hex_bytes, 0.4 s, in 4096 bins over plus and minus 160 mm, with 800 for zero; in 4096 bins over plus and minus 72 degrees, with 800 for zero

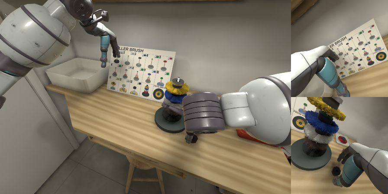R 202 414 302, 2 100 4, 70 -4 71, 61, tips 21 15 153, 34 96 154, 9 97 154. L -175 208 593, 0 100 0, -25 0 -97, 119, tips 22 14 152, 30 -130 154, 6 -130 154. Camera 1247, 0 60 80, 100 0 0

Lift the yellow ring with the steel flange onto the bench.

85F84438880D8B980784F7F580C801800800800800800800801800800800800800000800800800800800800800800800
